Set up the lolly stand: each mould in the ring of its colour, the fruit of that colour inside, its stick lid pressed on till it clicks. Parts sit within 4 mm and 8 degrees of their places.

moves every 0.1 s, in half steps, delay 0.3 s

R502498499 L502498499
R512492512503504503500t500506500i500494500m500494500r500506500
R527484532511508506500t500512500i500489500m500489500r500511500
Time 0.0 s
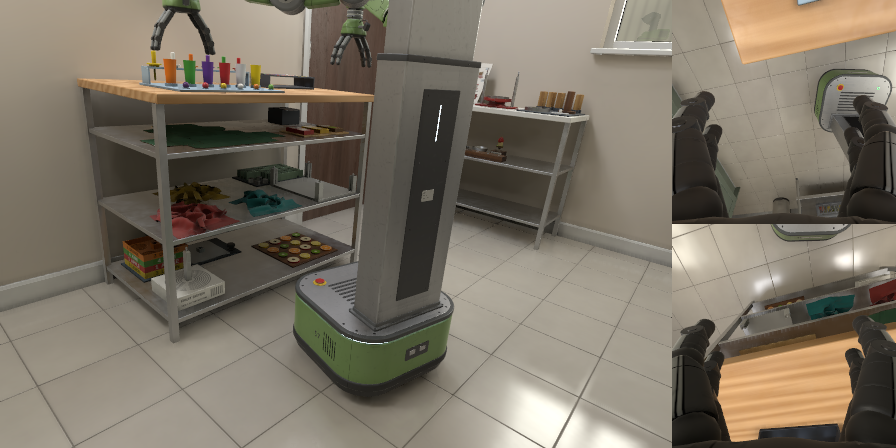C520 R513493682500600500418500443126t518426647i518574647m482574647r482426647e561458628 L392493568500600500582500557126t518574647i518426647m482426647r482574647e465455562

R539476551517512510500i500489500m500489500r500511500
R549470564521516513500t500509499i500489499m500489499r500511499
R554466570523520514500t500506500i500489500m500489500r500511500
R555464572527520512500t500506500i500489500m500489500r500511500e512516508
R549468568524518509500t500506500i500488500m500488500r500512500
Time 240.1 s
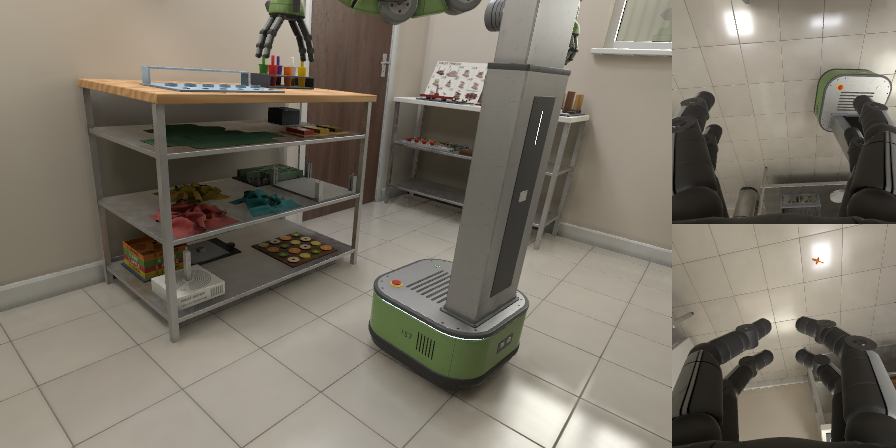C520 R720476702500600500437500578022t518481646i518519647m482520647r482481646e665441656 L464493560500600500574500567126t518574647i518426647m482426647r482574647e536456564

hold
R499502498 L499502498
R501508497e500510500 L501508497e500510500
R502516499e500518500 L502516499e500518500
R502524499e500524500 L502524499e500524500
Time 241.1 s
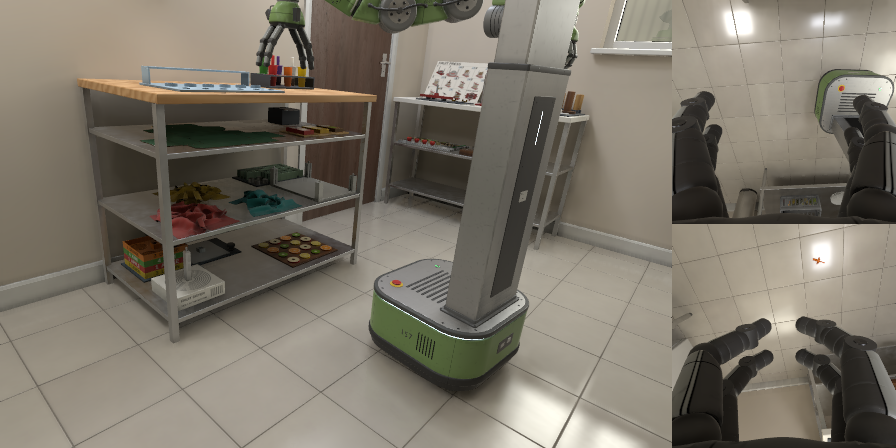C520 R720484702500600500437500578022t518481646i518519647m482520647r482481646e665449655 L464500560500600500574500567126t518574647i518426647m482426647r482574647e536464564

R501550497e500550500 L502550499e500550500
R499546498e500548500 L502548499e500548500
R499542498e500544500 L499544498e500544500
R500540500e500540500 L499542498e500542500
R501542497e500542500 L499542498e500542500
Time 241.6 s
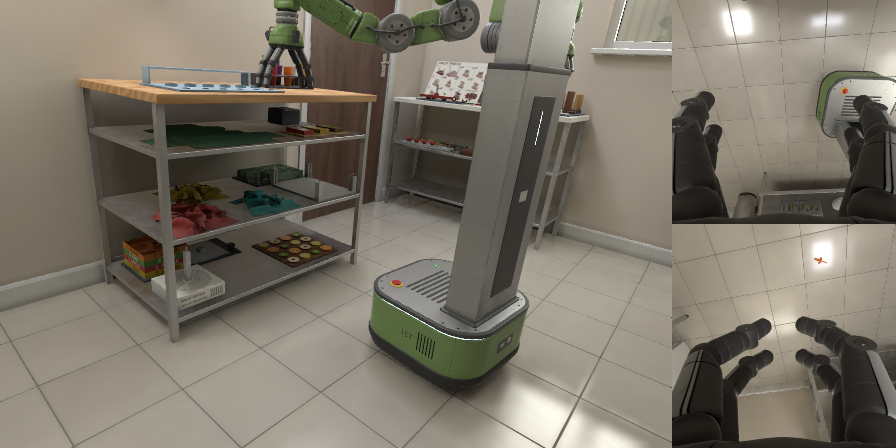C520 R720496702500600500437500578022t518481646i518519647m482520647r482481646e665460655 L464512560500600500574500567126t518574647i518426647m482426647r482574647e536474564

R499544498e500544500 L502544499e500544500
R499540498e500542500 L502540499e500542500
R500540500e500542500 L500542500e500542500
R502540499e500540500 L499540498e500540500
R501540497e500540500 L499540498e500540500
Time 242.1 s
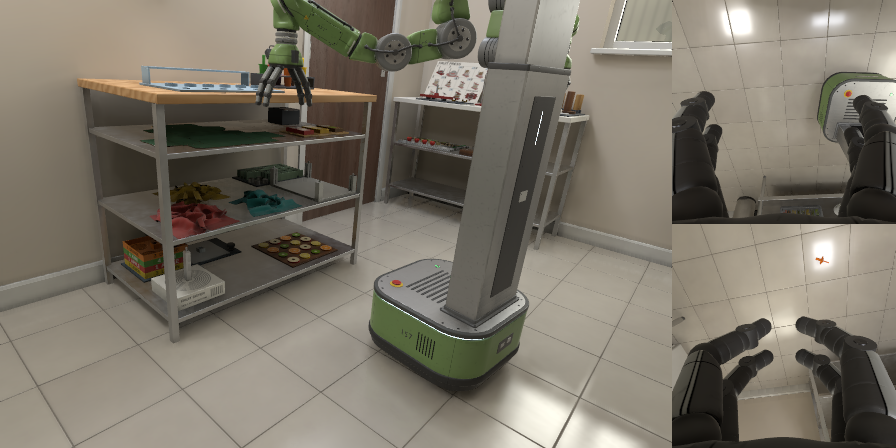C520 R720508702500600500437500578022t518481646i518519647m482520647r482481646e665472655 L464524560500600500574500567126t518574647i518426647m482426647r482574647e536486564

R499538498e500540500 L499538498e500538500
R499538498e500540500 L502540499e500540500
R500538500e500538500 L502538499e500540500
R502538499e500538500 L500538500e500540500
R502538499e500538500 L499538498e500538500
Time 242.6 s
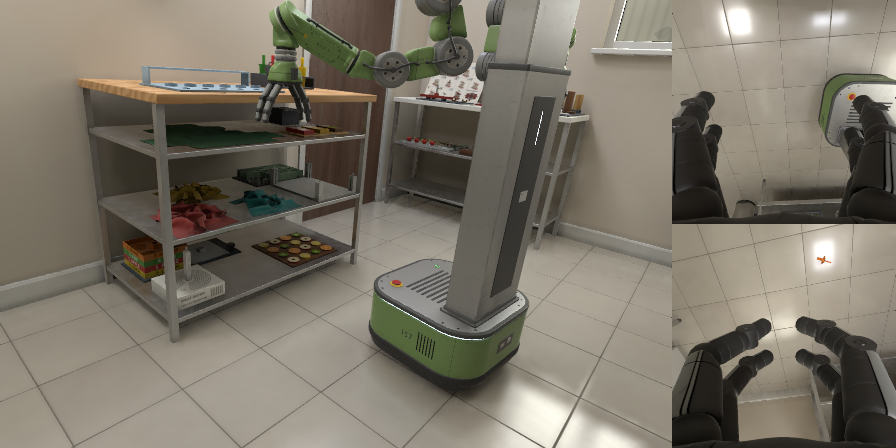C520 R720519702500600500437500578022t518481646i518519647m482520647r482481646e665483655 L464535560500600500574500567126t518574647i518426647m482426647r482574647e536497564

R499538498e500540500 L499540498e500538500
R499538498e500540500 L501540497e500538500
R499538498e500538500 L500538500e500540500
R502538499e500538500 L500538500e500538500
R500538500e500538500 L499536498e500538500
